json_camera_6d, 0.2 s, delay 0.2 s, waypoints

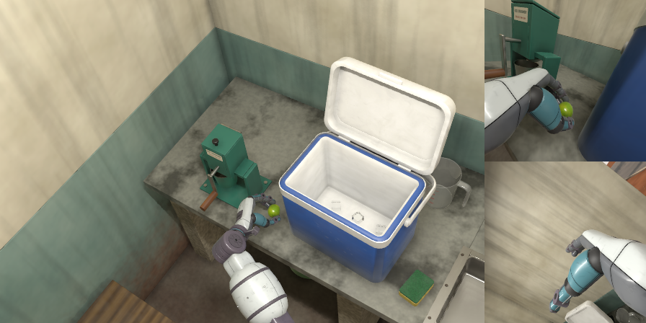R 637 -57 854, -59 -62 52, 79 -58 21, 119, tips 21 -14 152, 30 130 154, 6 130 155. L 103 165 1883, 77 4 63, 34 82 -47, 38, tips 21 -27 153, 30 -85 155, 6 -86 155. Camera 1677, -16 -59 -79
{"right": {"position": [0.637, -0.057, 0.854], "rotation": [-0.170, -0.531, -0.830, 0.789, -0.578, 0.208], "gripper": 0.119, "thumb": [0.021, -0.014, 0.152], "index": [0.030, 0.130, 0.154], "middle": [0.006, 0.130, 0.155]}, "left": {"position": [0.103, 0.165, 1.883], "rotation": [0.534, -0.578, -0.617, 0.341, 0.815, -0.469], "gripper": 0.038, "thumb": [0.021, -0.027, 0.153], "index": [0.030, -0.085, 0.155], "middle": [0.006, -0.086, 0.155]}}

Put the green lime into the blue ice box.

{"right": {"position": [0.638, -0.057, 0.853], "rotation": [-0.170, -0.531, -0.830, 0.789, -0.578, 0.208], "gripper": 0.119, "thumb": [0.021, -0.014, 0.152], "index": [0.030, 0.130, 0.154], "middle": [0.006, 0.130, 0.155]}, "left": {"position": [0.076, 0.105, 1.804], "rotation": [0.637, -0.472, -0.609, 0.183, 0.861, -0.475], "gripper": 0.022, "thumb": [0.023, -0.041, 0.151], "index": [0.030, -0.076, 0.152], "middle": [0.006, -0.082, 0.154]}}
